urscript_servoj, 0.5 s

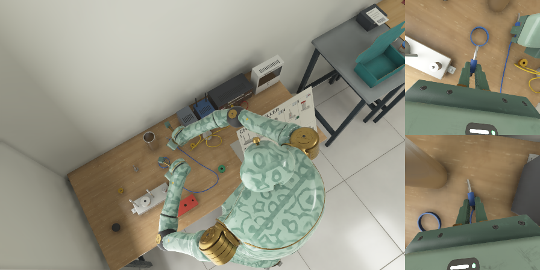R joints 75 -2 -113 49 81 -55 75, 581 -5 15, 39 5 -92, 14 -99 0, 13. L joints 37 25 -55 110 64 -118 98, 445 116 89, 36 1 -93, 0 -100 -1, 12. Torso joints 427. Base. Camera -19 295 1624, 29 -25 -92, -73 -68 -5
servoj([1.3040, -0.0291, -1.9750, 0.8608, 1.4193, -0.9627, 1.3121]) # right
rq_move(225) # right
servoj([0.6525, 0.4426, -0.9678, 1.9174, 1.1251, -2.0579, 1.7084]) # left
rq_move(226) # left
set_torso([0.427])
set_base([0.000, 0.000, 0.0000])

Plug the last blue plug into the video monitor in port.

servoj([1.3506, 0.0041, -1.9641, 0.9444, 1.4326, -1.0140, 1.3571]) # right
rq_move(255) # right
servoj([0.6755, 0.4468, -0.9447, 1.9640, 1.2085, -2.1518, 1.7689]) # left
rq_move(255) # left
set_base([0.000, 0.000, -0.0001])
